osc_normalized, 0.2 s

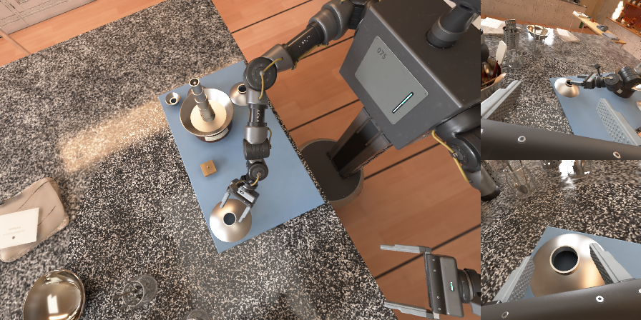R 711 105 107, 72 41 -56, 50 -87 0, 81. L 421 432 405, 80 -47 -37, -48 -87 7, 110. Camera 655 245 1031, -6 -33 -94, -91 41 -8

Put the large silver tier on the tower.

[0.001, 0.000, -0.001, 0.000, 0.000, 0.000, -0.47, 0.000, 0.000, 0.000, 0.000, 0.000, 0.000, -1.00]
